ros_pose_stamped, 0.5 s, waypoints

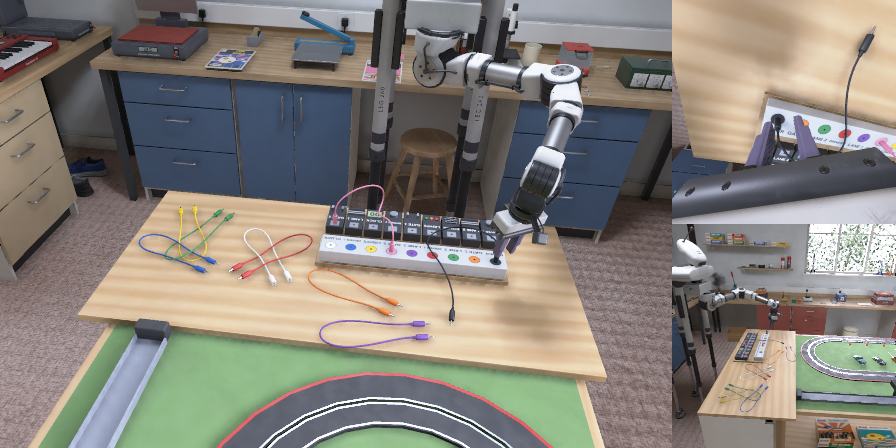R 735 203 121, -18 -10 -98, 53 -85 -1, 28. Base. Camera 1771 -43 890, -80 -12 -58, -17 99 2
pose: {position: {x: 0.7353, y: 0.2035, z: 0.1211}, orientation: {x: 0.956, y: 0.276, z: -0.099, w: 0.026}}
gripper: {position: 0.0277}
base: {forward: 0.0000, left: 0.0000, turn_left: 0.000}

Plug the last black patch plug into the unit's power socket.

pose: {position: {x: 0.7980, y: 0.1330, z: 0.1011}, orientation: {x: 0.972, y: 0.001, z: 0.233, w: -0.004}}
base: {forward: 0.0000, left: 0.0004, turn_left: 0.000}
